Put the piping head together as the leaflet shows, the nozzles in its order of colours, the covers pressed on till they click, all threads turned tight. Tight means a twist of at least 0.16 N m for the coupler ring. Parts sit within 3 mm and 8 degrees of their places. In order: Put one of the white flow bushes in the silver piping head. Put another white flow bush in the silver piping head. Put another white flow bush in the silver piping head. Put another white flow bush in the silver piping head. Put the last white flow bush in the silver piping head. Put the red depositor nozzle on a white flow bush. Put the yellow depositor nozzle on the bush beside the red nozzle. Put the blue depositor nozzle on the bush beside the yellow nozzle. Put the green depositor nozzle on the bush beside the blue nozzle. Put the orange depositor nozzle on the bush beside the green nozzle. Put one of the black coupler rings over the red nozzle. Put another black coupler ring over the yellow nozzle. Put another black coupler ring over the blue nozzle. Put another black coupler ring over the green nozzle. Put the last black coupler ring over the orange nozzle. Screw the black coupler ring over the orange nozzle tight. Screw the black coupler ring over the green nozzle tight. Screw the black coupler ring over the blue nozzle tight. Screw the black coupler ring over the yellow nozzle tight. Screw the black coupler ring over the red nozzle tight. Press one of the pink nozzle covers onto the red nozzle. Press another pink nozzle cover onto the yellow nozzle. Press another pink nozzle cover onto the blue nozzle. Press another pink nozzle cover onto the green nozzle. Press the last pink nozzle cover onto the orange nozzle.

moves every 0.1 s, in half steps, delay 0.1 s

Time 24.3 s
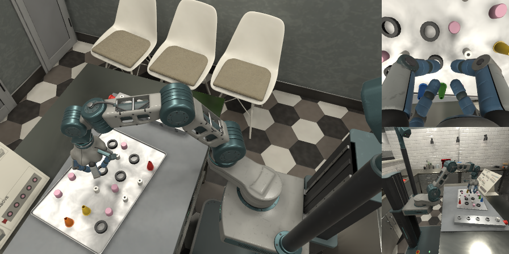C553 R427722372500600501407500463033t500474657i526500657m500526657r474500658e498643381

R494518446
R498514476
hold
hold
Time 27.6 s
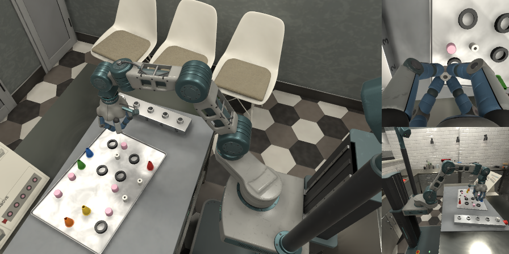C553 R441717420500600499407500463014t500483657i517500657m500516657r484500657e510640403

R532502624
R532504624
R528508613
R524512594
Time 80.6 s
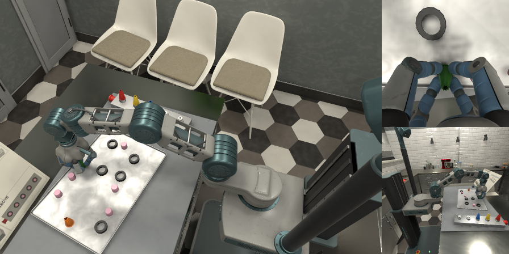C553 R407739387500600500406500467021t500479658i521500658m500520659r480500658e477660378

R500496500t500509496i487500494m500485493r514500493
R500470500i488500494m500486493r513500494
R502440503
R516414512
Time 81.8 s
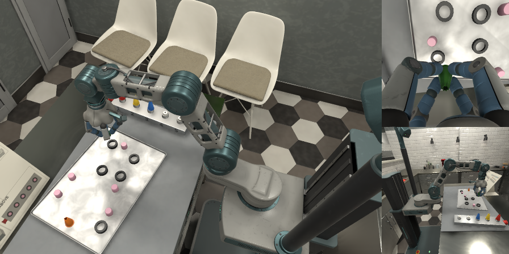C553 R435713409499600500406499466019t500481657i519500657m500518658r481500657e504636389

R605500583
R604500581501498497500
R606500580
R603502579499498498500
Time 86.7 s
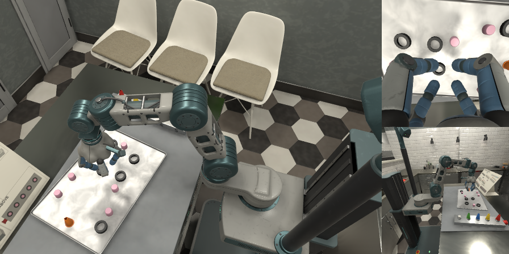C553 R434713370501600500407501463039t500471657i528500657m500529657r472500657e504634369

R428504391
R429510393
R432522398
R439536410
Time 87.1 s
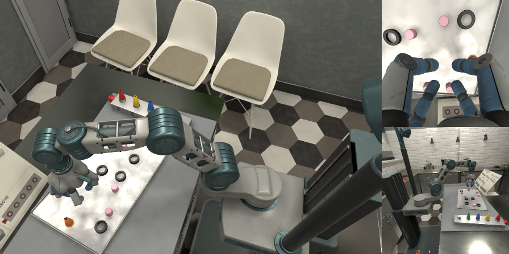C553 R418714346501600500407501463039t500471657i528500657m500529657r472500657e489644356

R459548441
R479550471
R492532493
hold
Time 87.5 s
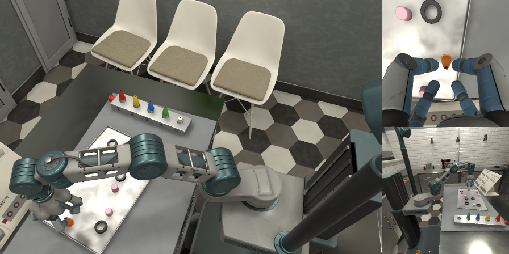C553 R409723332501600501407501463039t500471657i528500657m500529657r472500657e479656347

hold
hold
hold
R500526500
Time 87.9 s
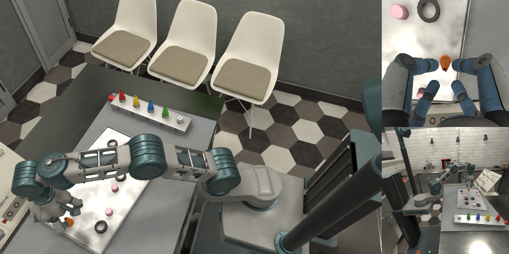C553 R409725332500600500407500463039t500471657i528500657m500529657r472500657e479656347

R501554502
R501562502
R499554503t500504500i496500500m500496500r505500500
R501536502
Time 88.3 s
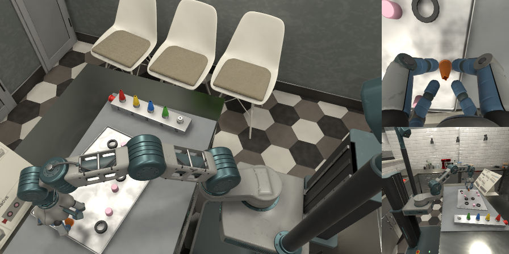C553 R409734332500600500407500463039t500471657i528500657m500529657r472500657e479657347

R500516500t500505500i496500500
R500504500t500505500i496500500m500496500r505500500
Rt500505500i496500500m500496500r505500500
Rt500505500i496500500m500496500r505500500
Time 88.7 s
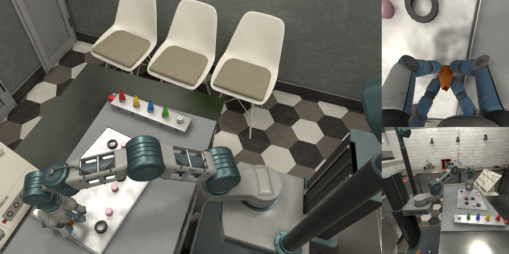C553 R409739332500600500407500463030t500476657i525500657m500525657r476500657e478658347

R500500500t500505500i496500500m500496500r505500500
Rt500499500i501500500m500496500r501500500
Rt500502499i496500498m500497499r504500498
R500496500t500506497i491500496m500492496r509500495
R500472500t500509496i486500494m500488494r513500494
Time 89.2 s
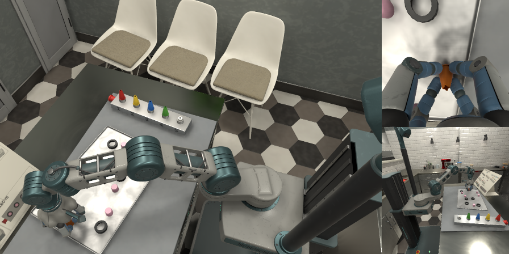C553 R409739332500600500407500463022t500480658i522500658m500521658r480500658e478658347

R502440503r513500494
R513414515r512500494
R527402531
R548414555
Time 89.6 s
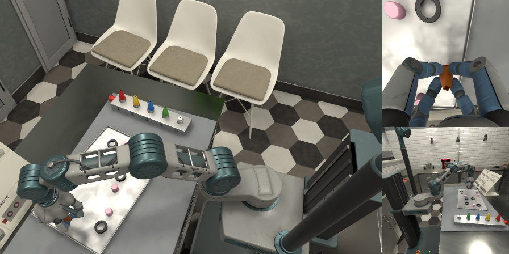C553 R409730332500600500407500463020t500482657i520500657m500520657r482500657e480654348

R568438579
R580464595
R585484599
R587494600
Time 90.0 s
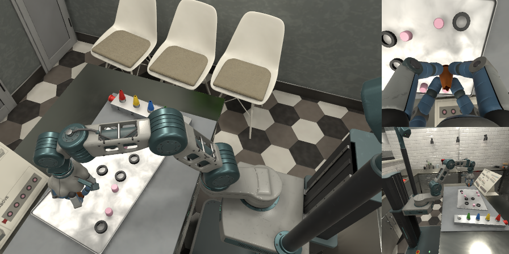C553 R423713349499600500407499463020t500482657i520500657m500520657r482500657e495639358

R588498602
R589500603
R588502604
R587502603
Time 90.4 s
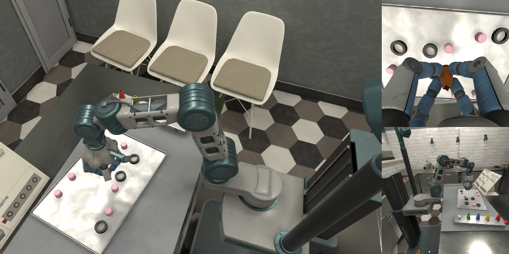C553 R442712371499600500407499463020t500482657i520500657m500520657r482500657e512630370

R588500602e574488548
R588500602
R587500603
R586500601
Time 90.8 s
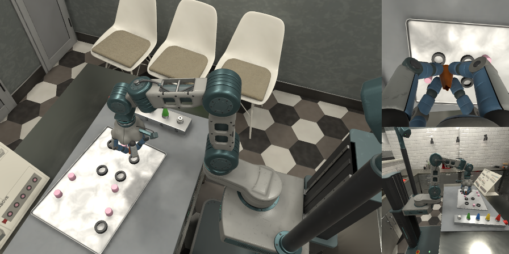C553 R461712393499600500407499463020t500482657i520500657m500520657r482500657e529627380

R586500601
R586500601
R587500600
R586504601
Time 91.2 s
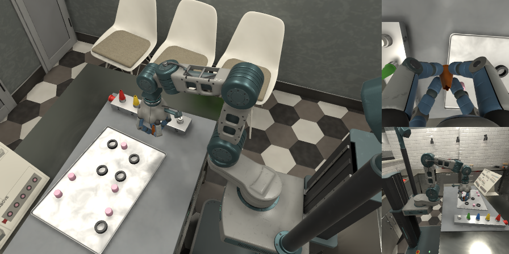C553 R479713415499600500407499463020t500482657i520500657m500520657r482500657e542627386

R584508597
R572518585
R560530569
R535542540m501488494
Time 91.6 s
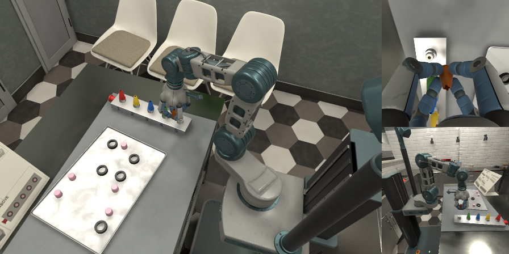C553 R495714434500600500407500463020t500482657i520500657m500520657r482500657e550627392

R513546515
R501530502
hold
hold
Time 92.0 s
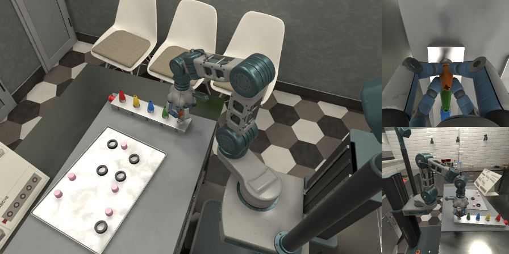C553 R502723441500600500407500463019t500482657i520500657m500520657r482500657e549627396

hold
hold
hold
R500502500
R500508500
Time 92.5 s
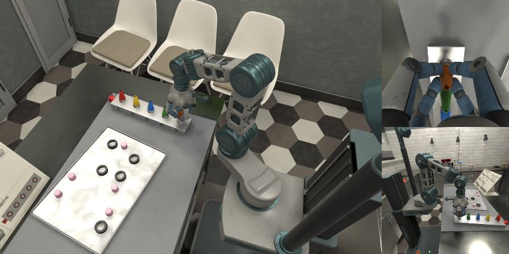C553 R502723441500600500407500463019t500482657i520500657m500520657r482500657e549627396

R500510500
R500510500
R500510500
R500510500
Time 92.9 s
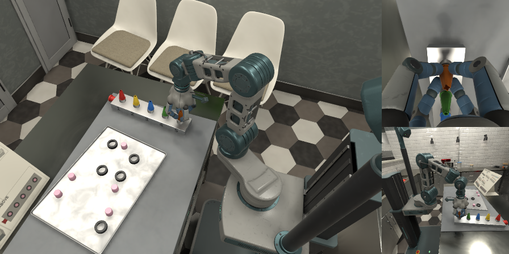C553 R502725441500600500407500463019t500482657i520500657m500520657r482500657e548627397

R500510500
R500510500
R500508500
hold
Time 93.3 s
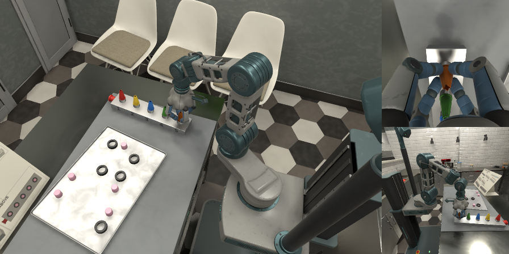C553 R502727441500600500407500463019t500482657i521500657m500520657r482500657e547627398

hold
Rt500503498i493500497m501494497r506500497
R500500500t500499500i499500500m500501500r499500500
R500498500t500498500i502500500m500502500r498500500
Rt500496500i504500500m500504500r496500500
R500494500t500489500i511500500m500510500r489500500
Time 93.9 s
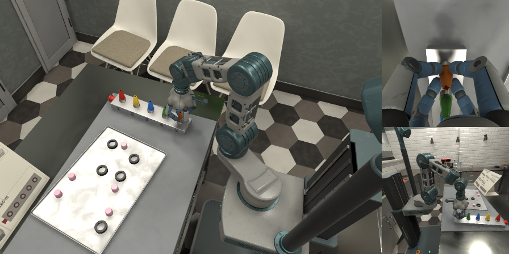C553 R502727441500600500407500463024t500480657i522500658m500522657r480500657e547627398

R500484500t500483500i517500500m500516500r483500500
R499464498i512500500m500512500
R496448493
R479448475
